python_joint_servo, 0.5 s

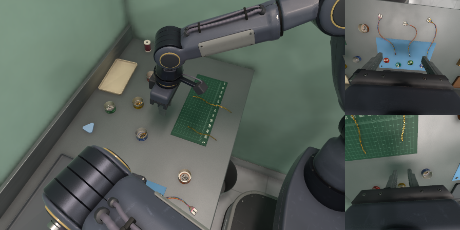R joints -13 40 -1 75 -22 66 22, 570 -141 59, 8 0 -100, 2 100 0, 28. L joints -14 27 -3 77 -19 82 15, 507 189 153, 0 0 -100, 0 100 0, 110. Torso joints 376. Camera 402 225 622, 20 -51 -83, -93 -37 0
right.servo_j([-0.232, 0.705, -0.020, 1.302, -0.376, 1.155, 0.377])
right.gripper.move(0.028)
left.servo_j([-0.251, 0.465, -0.051, 1.336, -0.323, 1.424, 0.266])
left.gripper.move(0.110)
torso.move(0.376)

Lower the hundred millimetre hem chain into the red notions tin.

right.servo_j([-0.288, 0.599, -0.052, 1.561, -0.352, 1.094, 0.568])
left.servo_j([-0.251, 0.466, -0.051, 1.335, -0.324, 1.423, 0.266])
